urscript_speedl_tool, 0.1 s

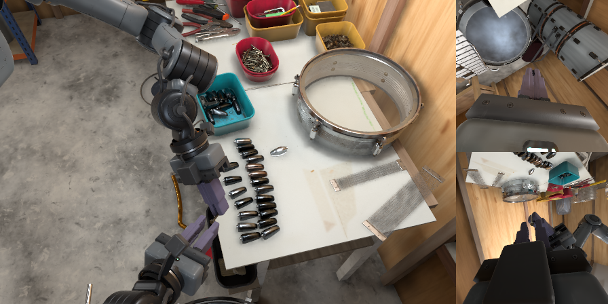R -41 622 257, 45 40 80, -88 5 47, 18. L -19 638 308, 37 76 -54, 82 -54 -19, 3. Base. Camera 939, 0 83 56, 100 0 0

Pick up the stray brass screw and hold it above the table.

speedl(in_tool([0.003, 0.002, 0.048, 0.00, 0.00, 0.00]), a=5) # right
rq_move(207) # right
speedl(in_tool([0.000, 0.000, 0.000, 0.00, 0.00, 0.00]), a=5) # left
rq_move(254) # left
set_base([0.000, 0.000, 0.00])
